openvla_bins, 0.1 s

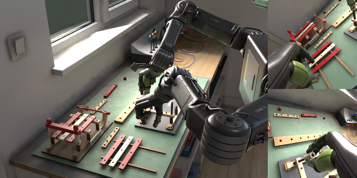R 49 17 1279, -1 88 47, -38 -43 82, 8, tips 16 36 125, 25 58 126, 6 60 125, -10 42 56, -22 42 51. L 53 114 1036, 2 89 46, 84 23 -48, 17, tips 15 -25 124, 15 -69 125, 6 -44 74, -10 -40 66, -21 -39 59. Base. Camera 763, -2 -89 -46

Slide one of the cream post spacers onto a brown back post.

128 134 131 128 128 128 0 128 128 128 128 127 127 128 128 128 128 128 128 128 128 128 128 128 128 128 128 128 46 128 128 128 128 128 128 128 128 128 128 128 128 128 128 128 128 128 128
